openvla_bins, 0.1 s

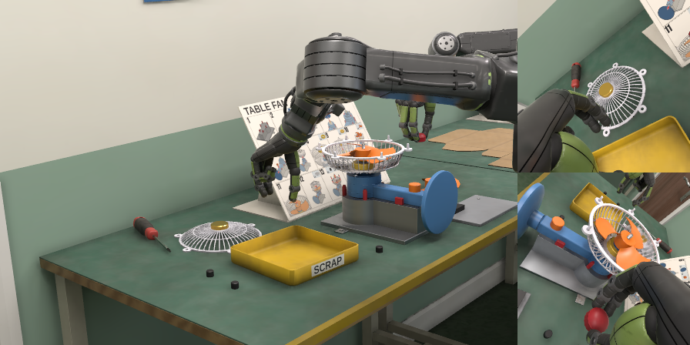R 385 -92 1783, 5 97 25, -80 19 -56, 22, tips 15 27 124, 24 64 126, 6 63 125, -9 41 58, -21 40 52. L 42 40 1515, 5 96 26, 73 14 -67, 54, tips 15 -12 124, 24 -81 125, 6 -81 125, -10 -41 66, -21 -39 59. Base. Camera 557, -5 -97 -25

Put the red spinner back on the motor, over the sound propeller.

115 120 118 127 100 120 19 128 128 128 128 128 128 128 128 128 127 129 127 128 128 128 128 128 128 128 128 128 144 128 128 128 128 128 128 128 128 128 128 128 128 128 128 128 128 128 128
